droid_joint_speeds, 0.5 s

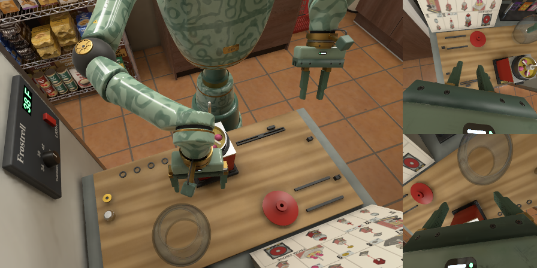R joints 73 37 -78 75 100 -99 -96, 559 -266 201, 13 -4 -99, -28 -96 0, 105. L joints 116 30 -128 122 71 -56 -79, 461 88 291, 52 -22 -83, -38 -92 1, 34. Torso joints 507. Base. Camera 787 -321 792, -53 16 -84, 34 94 -4

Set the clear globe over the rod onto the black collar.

[-0.10, 0.07, -0.01, -0.12, -0.87, 0.48, 0.30, 0.02, 0.00, 0.00, 0.00, 0.00, 0.00, 0.00, 0.00, 0.69, 0.000, 0.000, 0.000, 0.000]
